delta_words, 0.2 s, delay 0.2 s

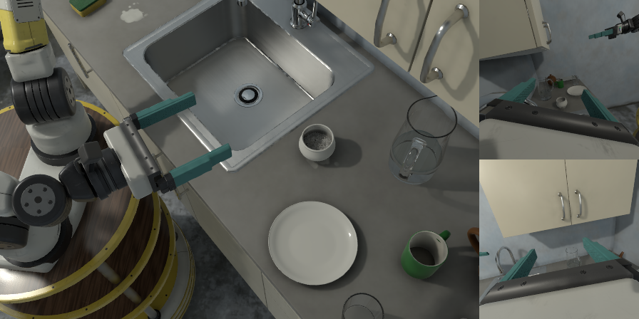R -111 666 431, 87 7 49, 50 -7 -87, 110. L -146 789 941, 56 7 -82, -77 40 -49, 110. Camera 2046, -7 87 48, 100 9 0

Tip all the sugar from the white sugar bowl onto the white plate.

R right 8 down 18 away 11 tipnear 1 tipleft 2 L right 0
